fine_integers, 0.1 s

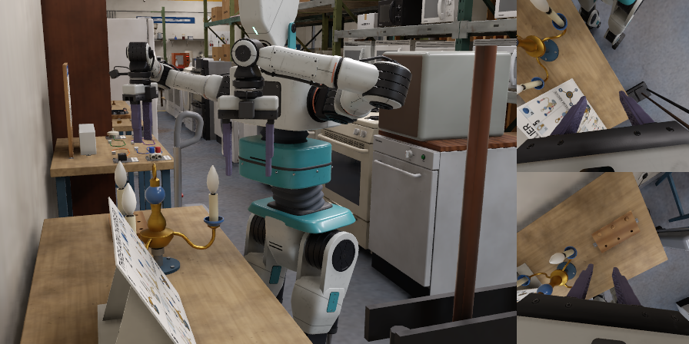R 339 -320 327, 0 0 -100, -86 -50 0, 46. L 380 260 329, 0 0 -100, -71 71 0, 78. Base. Camera 1129 1210 597, -62 -76 -22, -77 63 0
33938,-32002,32709,27247,-15631,-18,4623,37995,25969,32858,-11991,29025,-30,7790,0,0,0

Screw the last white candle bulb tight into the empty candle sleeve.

done
